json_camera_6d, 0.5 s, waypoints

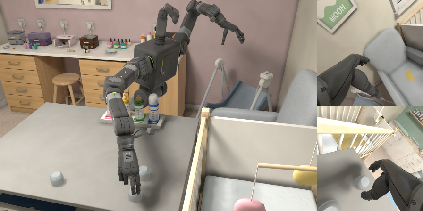R -93 297 1086, 2 88 48, 20 46 -86, 73, tips 15 2 124, 24 91 125, 6 91 126, -10 40 66, -21 40 59. L 459 -394 1774, 18 90 41, -91 -1 42, 96, tips 15 12 123, 21 -106 124, 4 -106 125, -13 -107 122, -28 -104 102. Base. Camera 848, -2 -88 -47
{"right": {"position": [-0.093, 0.297, 1.086], "rotation": [0.980, -0.111, 0.166, 0.199, 0.463, -0.864], "gripper": 0.073, "thumb": [0.015, 0.002, 0.124], "index": [0.024, 0.091, 0.125], "middle": [0.006, 0.091, 0.126], "ring": [-0.010, 0.040, 0.066], "little": [-0.021, 0.040, 0.059]}, "left": {"position": [0.459, -0.394, 1.774], "rotation": [-0.380, 0.445, -0.811, -0.907, -0.010, 0.420], "gripper": 0.096, "thumb": [0.015, 0.012, 0.123], "index": [0.021, -0.106, 0.124], "middle": [0.004, -0.106, 0.125], "ring": [-0.013, -0.107, 0.122], "little": [-0.028, -0.104, 0.102]}, "base": [0.000, 0.000, 0.000]}

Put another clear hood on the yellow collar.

{"right": {"position": [-0.094, 0.330, 1.104], "rotation": [0.980, -0.111, 0.167, 0.200, 0.464, -0.863], "gripper": 0.060, "thumb": [0.015, 0.010, 0.124], "index": [0.024, 0.083, 0.125], "middle": [0.006, 0.083, 0.126], "ring": [-0.010, 0.040, 0.066], "little": [-0.021, 0.039, 0.059]}, "left": {"position": [0.458, -0.394, 1.774], "rotation": [-0.381, 0.438, -0.814, -0.908, -0.012, 0.418], "gripper": 0.096, "thumb": [0.015, 0.012, 0.123], "index": [0.021, -0.106, 0.124], "middle": [0.004, -0.106, 0.125], "ring": [-0.013, -0.107, 0.122], "little": [-0.028, -0.104, 0.102]}, "base": [0.000, 0.000, 0.000]}
